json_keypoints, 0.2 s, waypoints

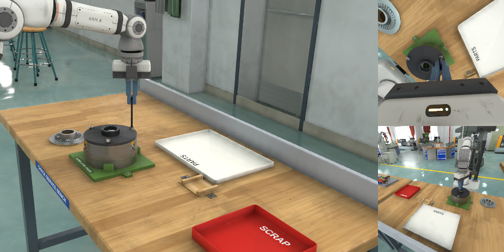R 607 95 189, 0 0 -100, 92 -40 0, 5. Camera 98 -1075 580, 49 80 -35, 86 -51 4
{"arm": {"points": [607.8, 94.3, 309.2, 595.9, 99.8, 189.3, 619.1, 89.6, 189.2]}}

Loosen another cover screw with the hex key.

{"arm": {"points": [608.4, 94.4, 307.8, 599.1, 99.5, 187.9, 617.0, 90.2, 187.8]}}
